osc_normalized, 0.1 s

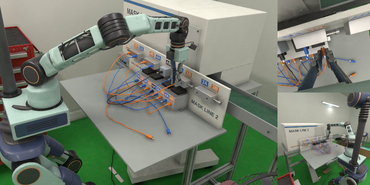R 613 -149 158, 9 0 -100, 2 -100 0, 12. Base. Camera -151 -991 696, 48 73 -48, 85 -53 5

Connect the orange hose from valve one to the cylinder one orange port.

[0.027, -0.001, -0.001, 0.000, 0.000, 0.000, 1.00, 0.000, 0.000, 0.000]
